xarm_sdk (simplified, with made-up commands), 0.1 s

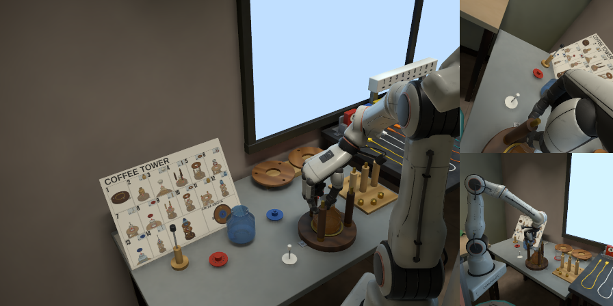R 374 -191 154, 0 2 -100, 64 77 1, 6, tips 15 46 177, 27 83 178, 10 63 99, -14 59 88, -31 58 79. Base. Camera -84 663 935, 59 -62 -52, -75 -66 -7
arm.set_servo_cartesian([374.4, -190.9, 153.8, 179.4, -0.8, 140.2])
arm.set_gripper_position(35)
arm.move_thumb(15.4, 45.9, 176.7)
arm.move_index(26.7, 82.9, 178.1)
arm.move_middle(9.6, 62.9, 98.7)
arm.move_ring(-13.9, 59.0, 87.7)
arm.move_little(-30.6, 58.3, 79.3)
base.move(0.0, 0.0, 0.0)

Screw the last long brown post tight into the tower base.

arm.set_servo_cartesian([373.6, -190.4, 153.7, 179.4, -0.8, 140.1])
arm.set_gripper_position(4)
arm.move_thumb(26.1, 61.8, 171.6)
arm.move_index(25.2, 68.6, 173.0)
arm.move_middle(9.6, 62.8, 98.2)
arm.move_ring(-14.0, 58.9, 87.4)
arm.move_little(-30.5, 58.3, 78.9)
